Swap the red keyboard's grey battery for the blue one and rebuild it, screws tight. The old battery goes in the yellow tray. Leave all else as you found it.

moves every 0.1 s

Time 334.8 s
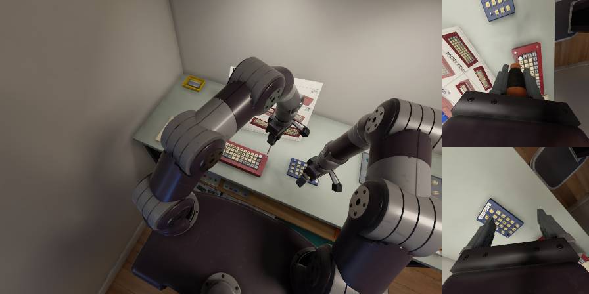C560 R596697330500600500411500454088e587574307 L558676364500600500425500434030e522570328 E524560

hold
L499500499500499500500
L498504500500491500500
L498510501500483500500
L498512501500480500500
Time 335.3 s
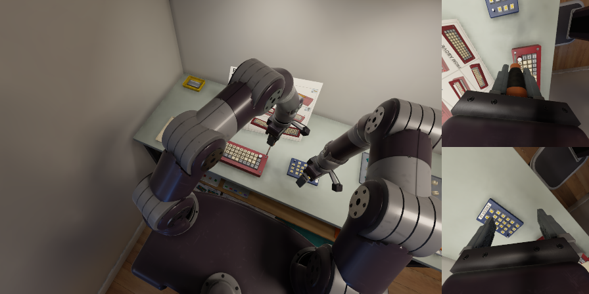C560 R596697330500600500411500454088e587574307 L558678364500600500434500425030e523572329 E524560

L498512500500481500500
L499510500501488500500
L499508499501500500500
L499504499500524499500
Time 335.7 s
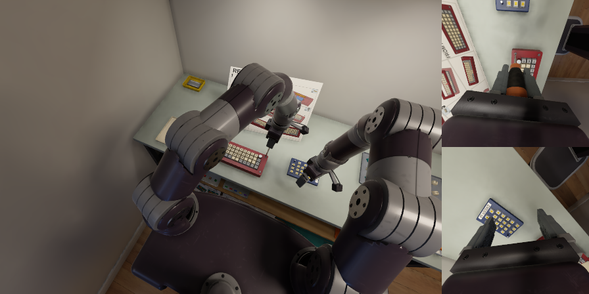C560 R596697330500600500411500454088e587574307 L558682364499600500448500415030e524575330 E524560

L499504499500546499500
L499504500500555500500
L499502500500557501500
L498502499501558500500
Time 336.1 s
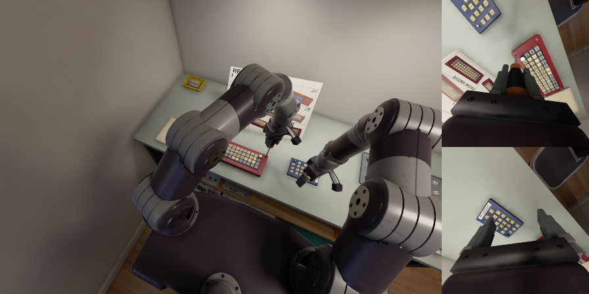C560 R596697331500600500411500454088e587574307 L558683364500600499403500474030e524576330 E524560

L498502499501558500500
L498502499501558500500
L498502500500558500500
L498502500500557500500
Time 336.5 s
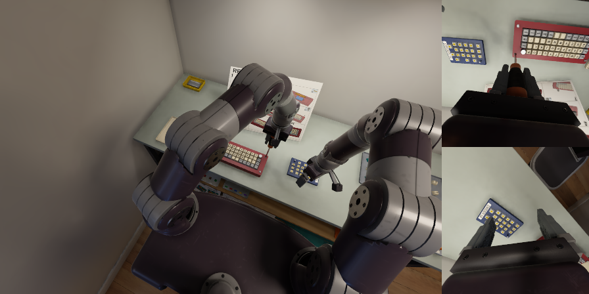C560 R596697331500600500411500454088e587574308 L558683364501600500418501558030e524575331 E524560

L498502499501557500500
L498502499501558500500
L498502499501558501500
L498502500501558501500
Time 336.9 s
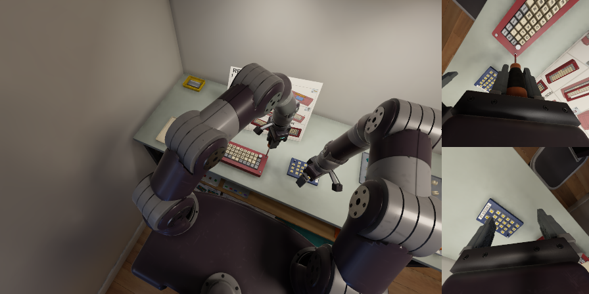C560 R596697331500600500411500454088e587574308 L558683364500600500491500600030e524575330 E524560

L498502500501558500500
L498502500501557500500
L498502500501557500500
L498502500501558501500
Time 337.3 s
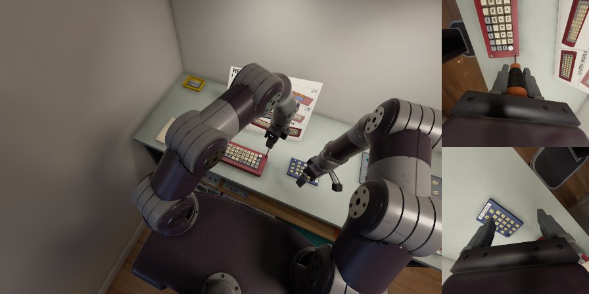C560 R596697331500600500411500454088e587574308 L558683364501600499570500572030e524575331 E524560

L498502500501558501500
L498502500501558500500
L498502500501558500500
L498502500501557500500
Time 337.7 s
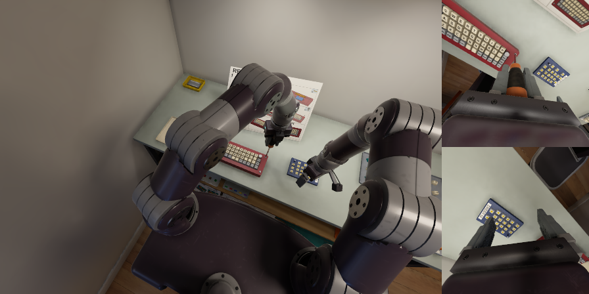C560 R596697331500600500411500454088e587574308 L558683365500600499600499493030e524576331 E524560

L498502500501553500500
L498502500501534500500
hold
L498502500501503501500
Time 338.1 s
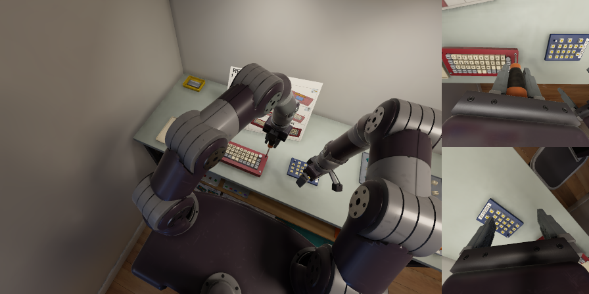C560 R596697331500600500411500454088e587574308 L558683365501600499584499445030e524576331 E524560

hold
hold
L498497500
L498494500501496500500
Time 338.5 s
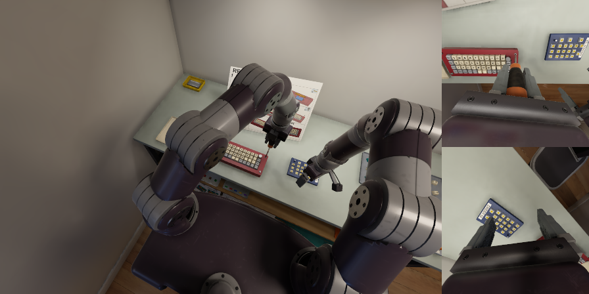C560 R596697331500600500411500454088e587574307 L558683364500600499583499445030e524575330 E524560

L498493500501476501500
L498496498500455501500
L499498498500445500500
L499499499500443500500
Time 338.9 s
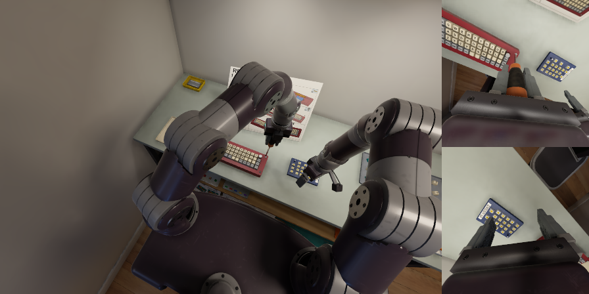C560 R596697330500600500411500454088e587574307 L558681364500600500600500499030e523574330 E524560

L499499499500443500500
L499499499500443500500
L499499499500444500500
L499499498500444500500
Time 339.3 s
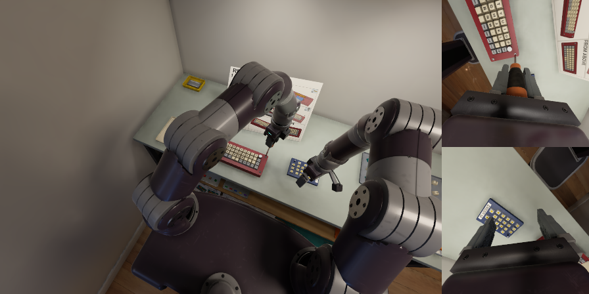C560 R596697330500600500411500454088e587574307 L558681364500600500565500576030e523574330 E524560

L499499498500443500500
L499499499500443500500
L499499499500443500500
L499499499500443500500
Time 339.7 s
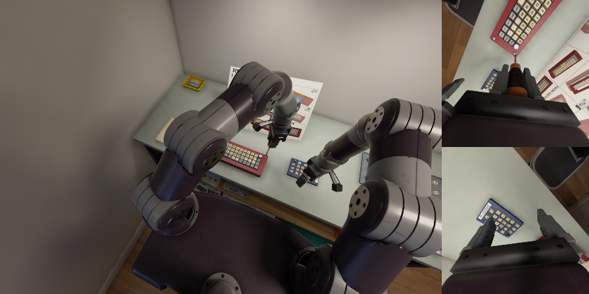C560 R596697330500600500411500454088e587574307 L558681364500600500484500599030e523574329 E524560

L500499499500443500500
L500499499500443500500
L499499499500443500500
L499499499500443500500
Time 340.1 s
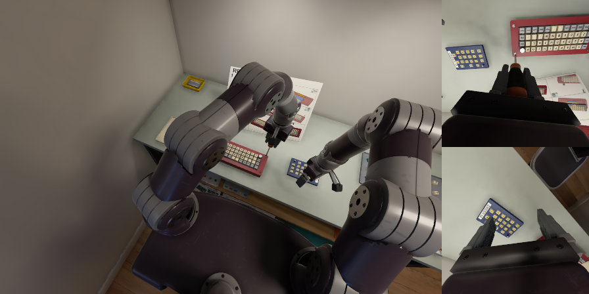C560 R596697330500600500411500454088e587574307 L558681364500600500414500551030e524574329 E524560

L499499499500443500500
L500499499500443500500
L500499499500443499500
L499499499501443499500
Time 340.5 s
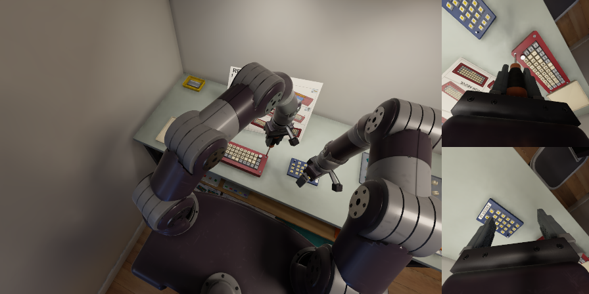C560 R596697330500600500411500454088e587574307 L558681364500600500406500467030e524574329 E524560

L499499499500443500500
L499500499500447500500
L499503500500467500500
L499506499500493500500
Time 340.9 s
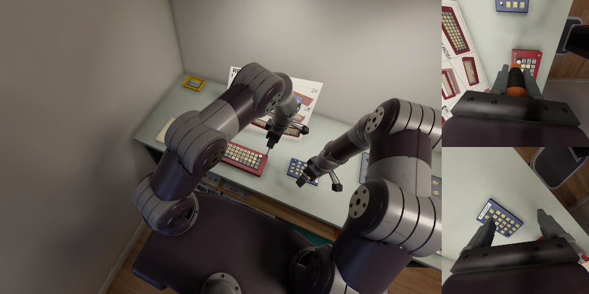C560 R596697330500600500411500454088e587574307 L558682364500600500450500413030e524575330 E524560

L499505499500522500500
L499502499500546500500
L499502499500556500500
L499502499500558500500
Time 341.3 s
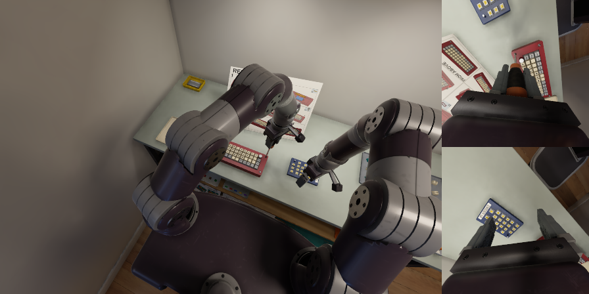C560 R596697331500600500411500454088e587574308 L558683364500600500412500452030e524576330 E524560

L499502499500558500500
L499502499500558500500
L499502499500558500500
L498502499500558500500
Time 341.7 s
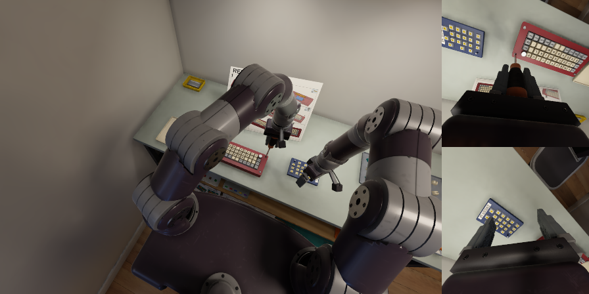C560 R596697331500600500411500454088e587574307 L558683364500600500407500537030e524576330 E524560

L498502499500558500500
L498502499500558500500
L499502499500558500500
L499502500500558500500
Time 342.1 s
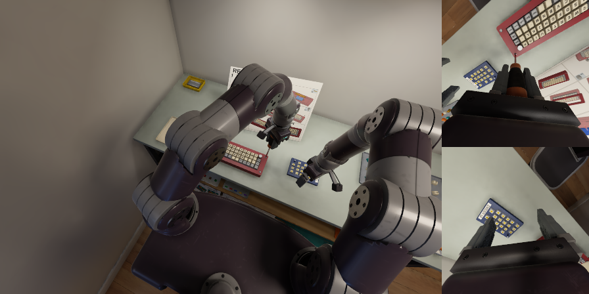C560 R596697331500600500411500454088e587574307 L558683364500600500468500595030e524575330 E524560

L499502500500558500500
L499502499501558500500
L499502499501558500500
L499502500500558500500
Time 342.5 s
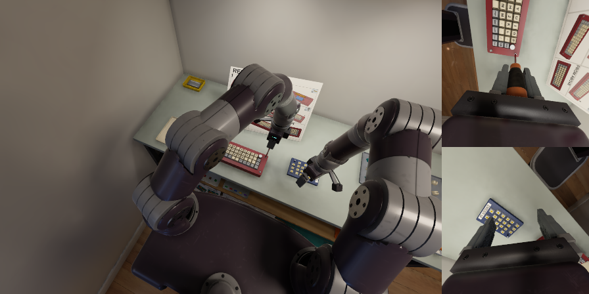C560 R596697331500600500411500454088e587574308 L558683364500600500552500585030e524576330 E524560

L499502500500558500500
L498502499501558500500
L498502499501559499500
L499502500500559500500
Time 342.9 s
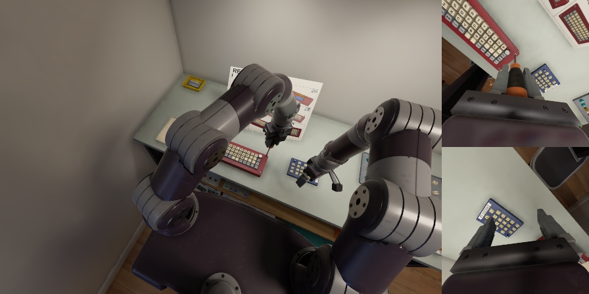C560 R596697331500600500411500454088e587574308 L558683364500600500599500515030e524575330 E524560

L499502500500558500500
L499502499501554500500
L499502499501534500500
hold
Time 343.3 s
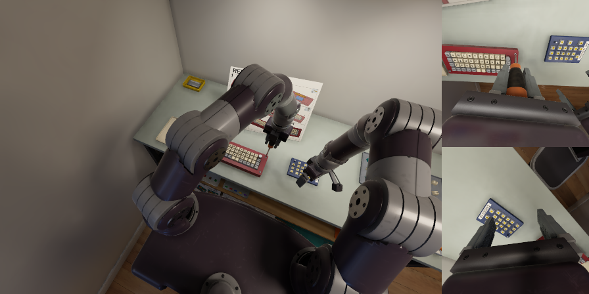C560 R596697331500600500411500454088e587574308 L558683364500600500584500446030e524576330 E524560

hold
hold
L499498500
L499494500500497500500
L499493499500477500500
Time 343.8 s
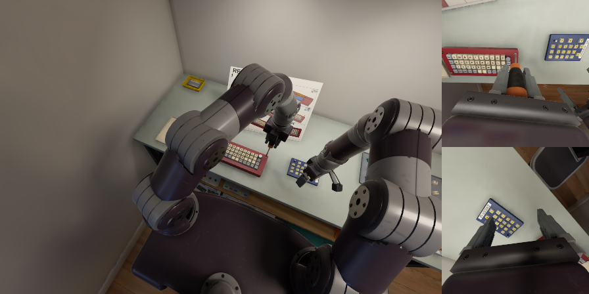C560 R596697330500600500411500454088e587574307 L558682364500600500585500447030e524575330 E524560

L498496499501455500500
L498498499501445500500
L499499499500443500500
L499499499500443500500
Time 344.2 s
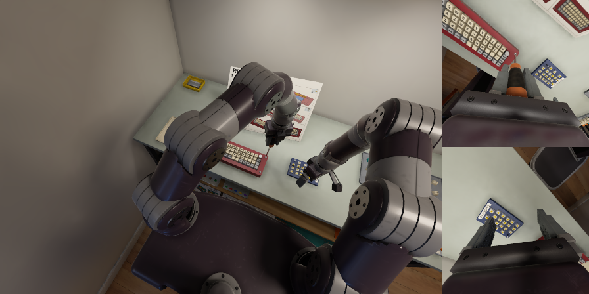C560 R596697330500600500411500454088e587574307 L558681364500600500598500520030e524574330 E524560

L499499499500443500500
L499499499500443500500
L499499499500443500500
L499499499500443500500
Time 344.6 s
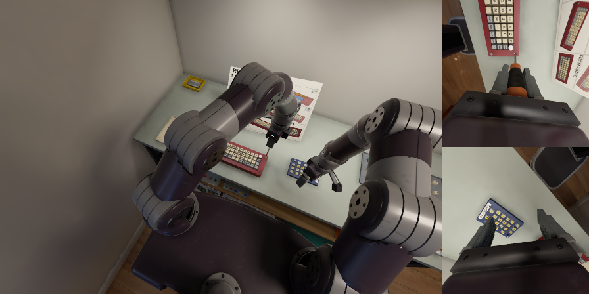C560 R596697330500600500411500454088e587574307 L558681364500600500547500588030e524574329 E524560

L499499499500443500500
L499499499500443500500
L499499499500443500500
L499499499500443500500
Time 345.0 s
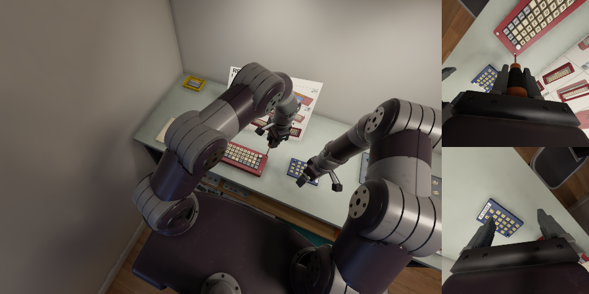C560 R596697330500600500411500454088e587574307 L558681364500600500463500593030e524574329 E524560

L499499499500443500500
L499499499500443500500
L500499499500443499500
L500499499501443499500
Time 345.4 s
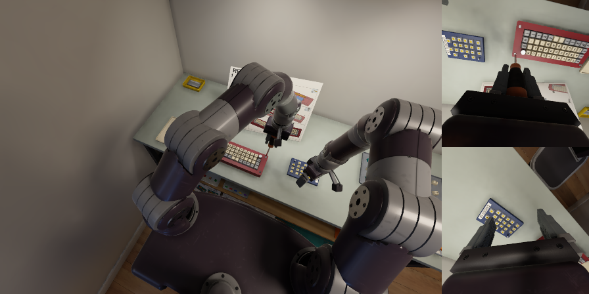C560 R596697330500600500411500454088e587574307 L558682364500600500405500531030e524574329 E524560

L499499499500443500500
L499499499500443500500
L499499499500443500500
L499499499500443500500
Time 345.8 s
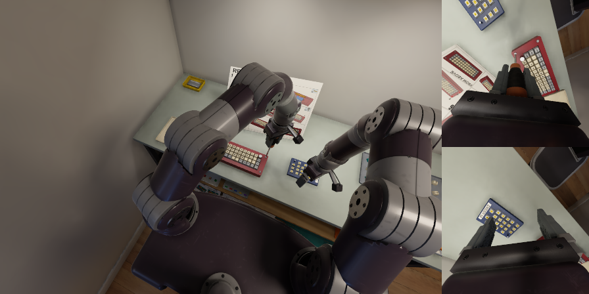C560 R596697330500600500411500454088e587574307 L558682364500600500415500447030e524574329 E524560

L499499500500447500500
L499503500500467500500
L499507499501493500500
L499505499501523500500
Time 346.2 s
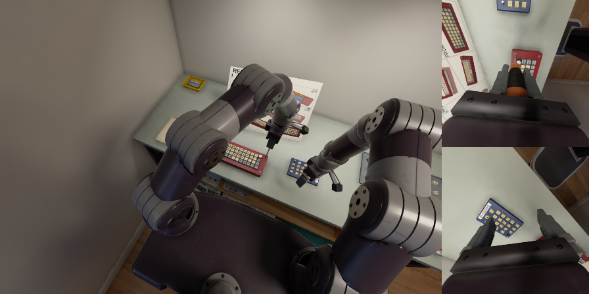C560 R596697330500600500411500454088e587574307 L558683364500600500450500414030e524576330 E524560

L499502499500546500500
L499502499500556500500
L499502499500558500500
L499502499500558500500
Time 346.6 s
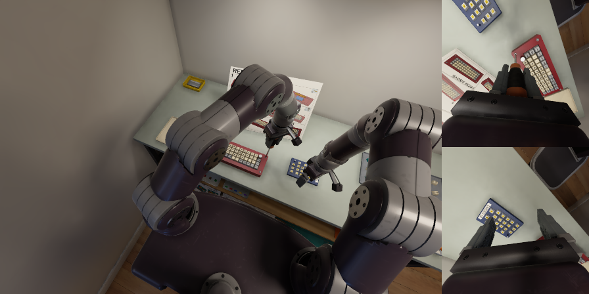C560 R596697331500600500411500454088e587574307 L558683364500600501404500473030e524576330 E524560

L498502499499558500500
L498502499500558500500
L499502499500558500500
L499502499500558500500
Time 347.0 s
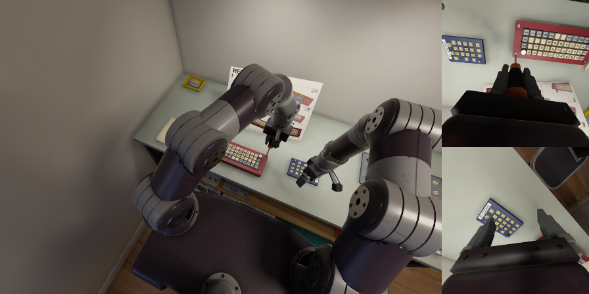C560 R596697331500600500411500454088e587574307 L558683364500600500417500556030e524576330 E524560

L499502499500558500500
L498502499500558500500
L498502500500558500500
L499502500500558500500
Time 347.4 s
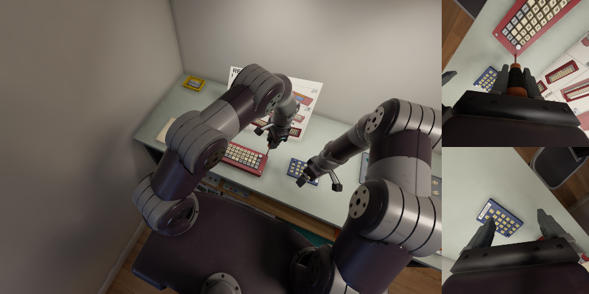C560 R596697331500600500411500454088e587574307 L558683364500600499489501599030e524576330 E524560

L499502499501559500500
L499502499501559500500
L499502499501558500500
L499502500501558500500
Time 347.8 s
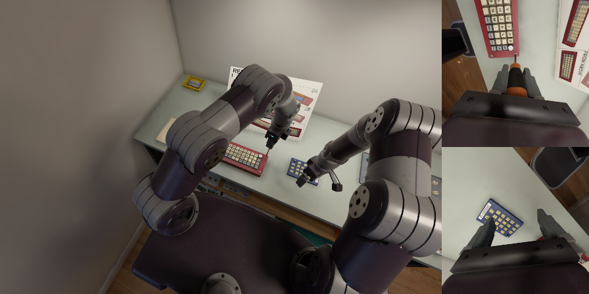C560 R596697331500600500411500454088e587574308 L558683364500600500569500572030e524576330 E524560

L499502500500558500500
L499502500500558500500
L499502499501558499500
L499502499501558499500
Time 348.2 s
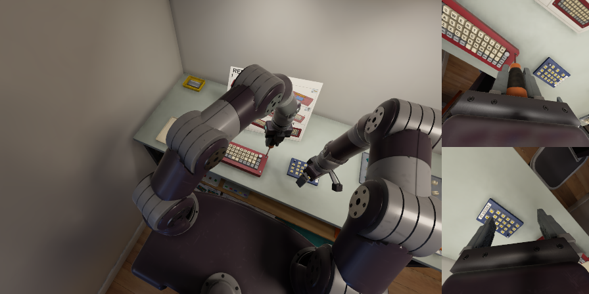C560 R596697331500600500411500454088e587574307 L558683364500600500600500493030e524576330 E524560

L499502500501554499500
L499502500500534499500
L499502500500513500500
hold
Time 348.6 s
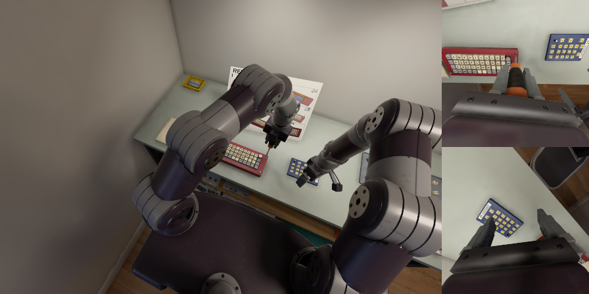C560 R596697331500600500411500454088e587574307 L558683364500600499583500445030e524576330 E524560

hold
L499497499
L499494499501496499500
L499493499501476500500
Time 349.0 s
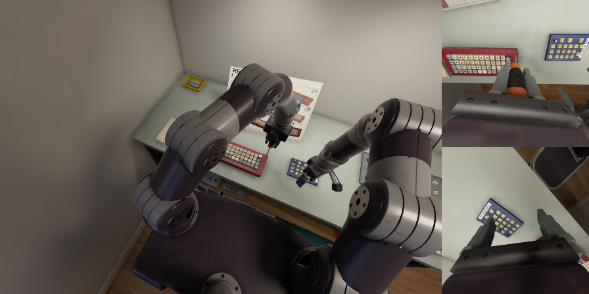C560 R596697330500600500411500454088e587574307 L558682364500600500585500447030e524575330 E524560

L498496499500455500500
L498499499500445500500
L499499499500443500500
L499499499500443500500
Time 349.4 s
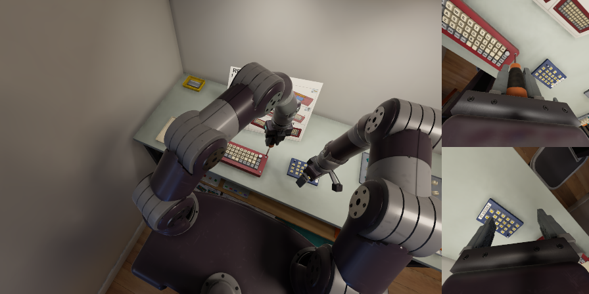C560 R596697330500600500411500454088e587574307 L558682364500600500598500521030e524574329 E524560

L499499499500443500500
L499499499500443500500
L499499499500443500500
L499499499500443500500
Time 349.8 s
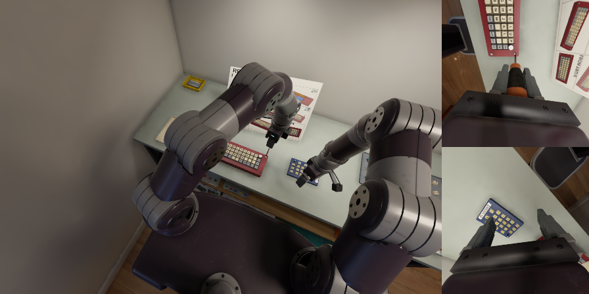C560 R596697330500600500411500454088e587574307 L558682364500600500547500588030e524574329 E524560

L499499499500443500500
L499499499500443500500
L500499499500444500500
L500499499500443500500
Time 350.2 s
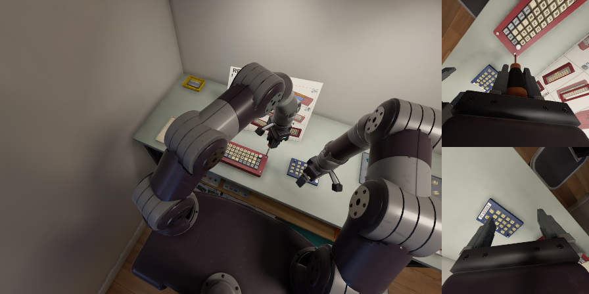C560 R596697330500600500411500454088e587574307 L558682364500600500463500593030e524575329 E524560

L499499499500443500500
L499499499500443500500
L499499499500443499500
L499499500500443499500
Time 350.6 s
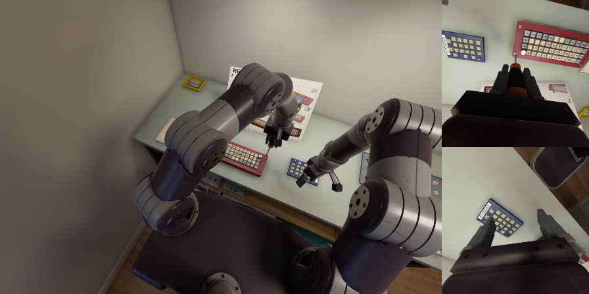C560 R596697330500600500411500454088e587574307 L558682364500600500405500531030e524575329 E524560

L499499500500443500500
L499499499500443500500
L499498499500443500500
L499498499500443500500
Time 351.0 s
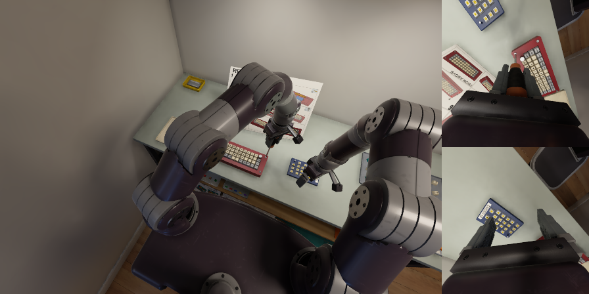C560 R596697330500600500411500454088e587574307 L558682364500600500415500447030e524575330 E524560

L499500499501447500500
L499504499501468500500
L499507499500493500500
L499505499500522500500
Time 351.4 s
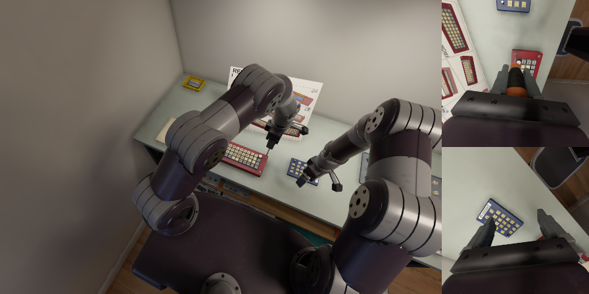C560 R596697330500600500411500454088e587574307 L558683364500600500450500414030e524576330 E524560

L499502499500546500500
L499502499500556500500
L499502499500558500500
L499502499500558500500
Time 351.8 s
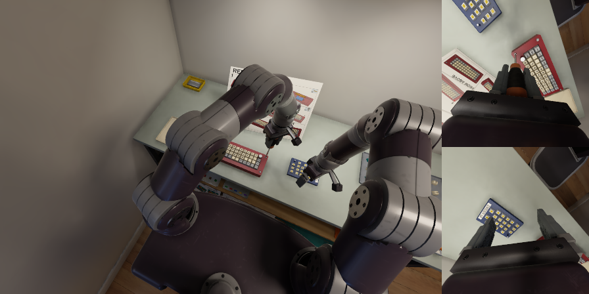C560 R596697331500600500411500454088e587574307 L558683364500600500404500473030e524576330 E524560

L499502499500558500500
L499502499500558500500
L499502499500558500500
L499502500500558500500
